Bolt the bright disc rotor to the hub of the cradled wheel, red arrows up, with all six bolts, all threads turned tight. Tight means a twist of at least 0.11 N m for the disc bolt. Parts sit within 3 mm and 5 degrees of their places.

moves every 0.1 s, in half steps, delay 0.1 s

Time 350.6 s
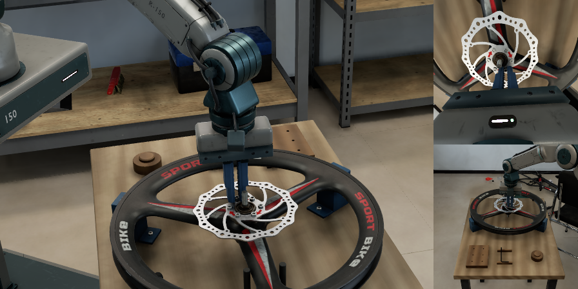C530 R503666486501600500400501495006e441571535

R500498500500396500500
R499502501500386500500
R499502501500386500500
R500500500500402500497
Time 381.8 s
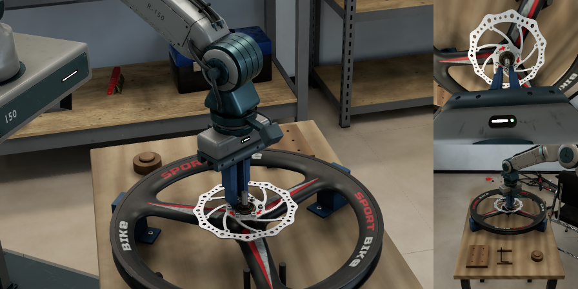C530 R503666486500600500430500429012e438572532

R500500500500442500500
R500500500500468500500
hold
hold
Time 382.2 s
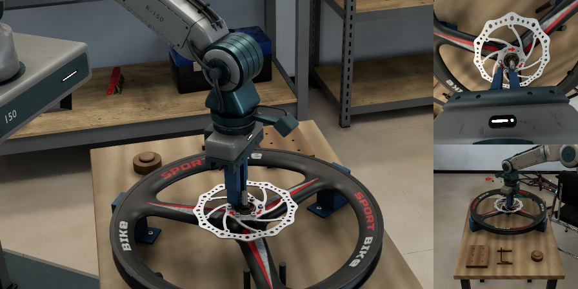C530 R504666486500600500457500410012e437572530

R500500500500500500488
hold
hold
hold
R500500500500504500500
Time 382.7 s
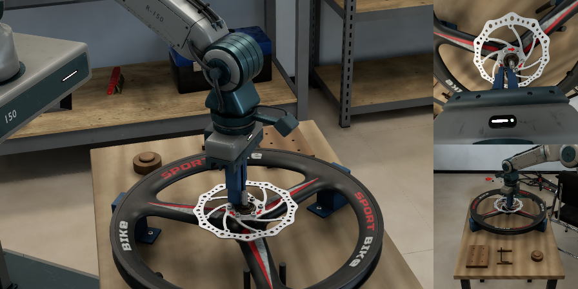C530 R504666486500600500457499410007e437572530

R500500500500522500500
R500500500500542500500
R500500500500500500500
hold
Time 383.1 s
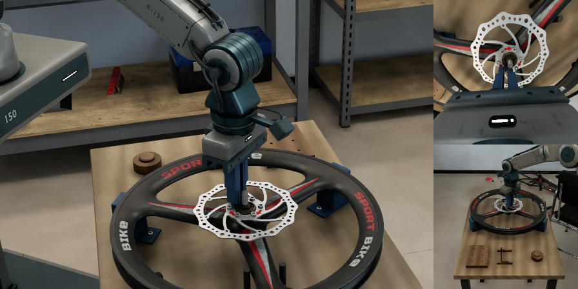C530 R504666486500600500443499418007e437572531

hold
hold
hold
R500500500500504500500
R500500500500526500500
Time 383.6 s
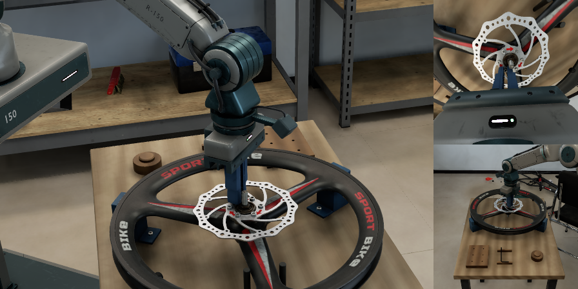C530 R504666486500600500452499412007e437572530

R500500500500550500500
R500500500500562500500
R500500500500564500500
R500500500500564500500
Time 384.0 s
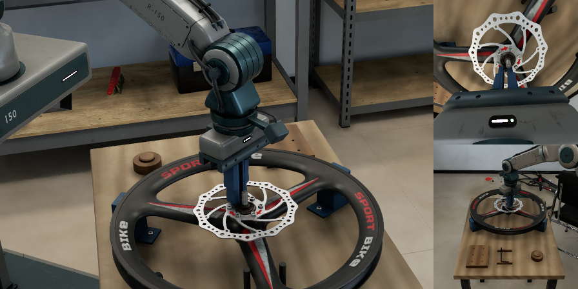C530 R504666486500600500428500430006e438572532

R501500501500564500500
R501500501500564500500
R501500501500566500500
R501500501500566500500
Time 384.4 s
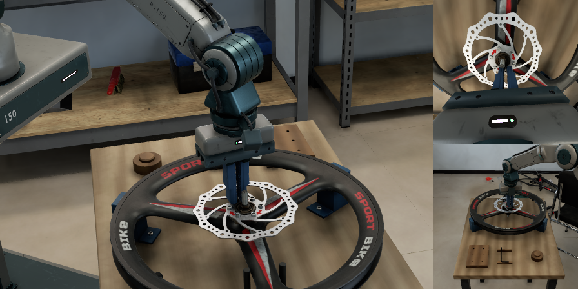C530 R503666485500600500405500470006e441572535

R501500501501560501500
R501500501500538500500
R500500500500516500510
R500500500500504500506
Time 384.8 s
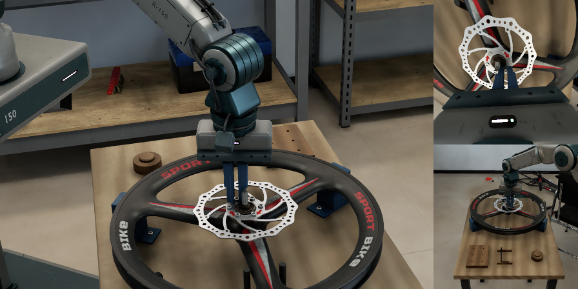C530 R503666486499600500400499509007e442572537

R500500500500500500500
hold
R503498500500498500500
R508492500500494500500
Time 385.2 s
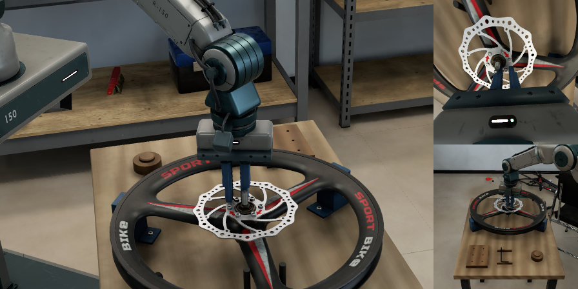C530 R504666486500600500401500511013e442572537

R518488502500486500500
R530490503499478499500
R533498500499474501500
R521502500500482500500
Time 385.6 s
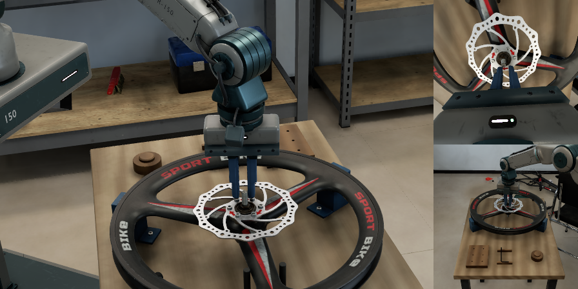C530 R507664486500600500400500501013e444574537

hold
hold
R500498500
hold
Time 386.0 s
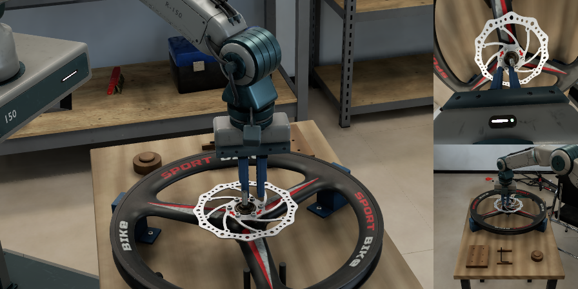C530 R510664486500600500400500493013e445576536

hold
hold
R499504499
R499508499
R499510499
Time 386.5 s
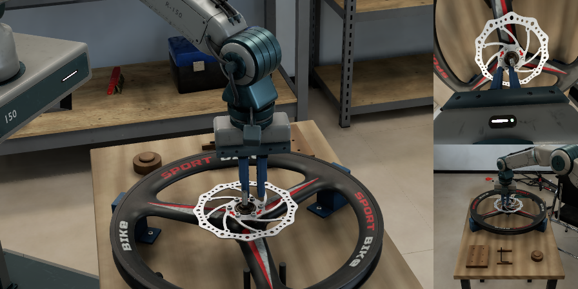C530 R510664486500600500400500494013e445576536

R500508500
hold
hold
R500498500500500500487
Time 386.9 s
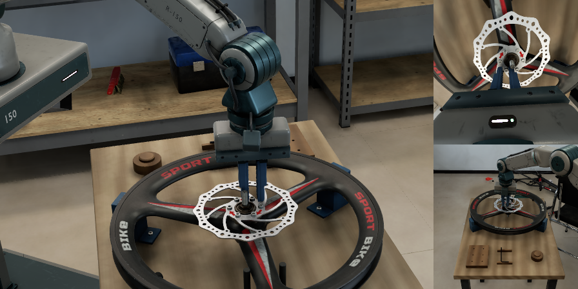C530 R510666486500600500400500494013e445577536

hold
R503500500
hold
hold
R503500500500508500500
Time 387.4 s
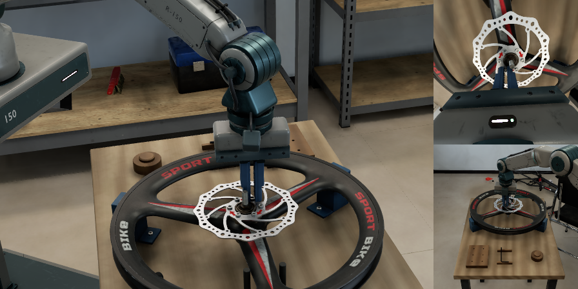C530 R510666486499600500400499494006e445577536

R503500500500514500500
R503500500499518499500
R500500500500496500500
hold
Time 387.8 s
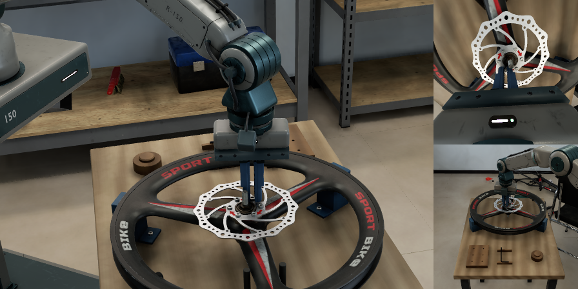C530 R510666486500600500400500502006e445577536

hold
hold
hold
R500500500500526500500
R500500500500554500500
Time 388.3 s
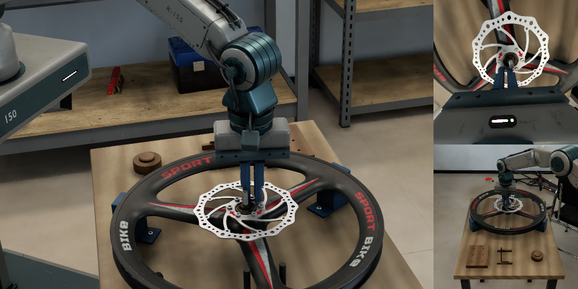C530 R510666486499600500400499498006e445577536

R501500501500566500500
R501500501500566500500
R501500501500566500500
R500500500500566500500
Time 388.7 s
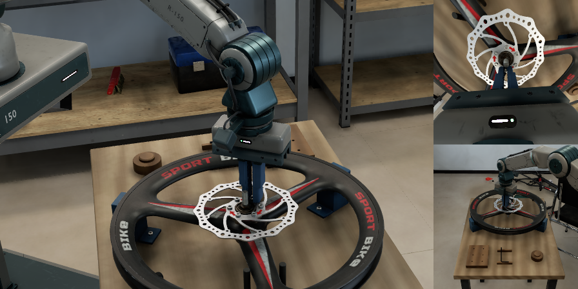C530 R510666486500600501410499543007e447577538

R500500500501566501500
R500500500501566501500
R500500500500566500500
R500500500500562500500
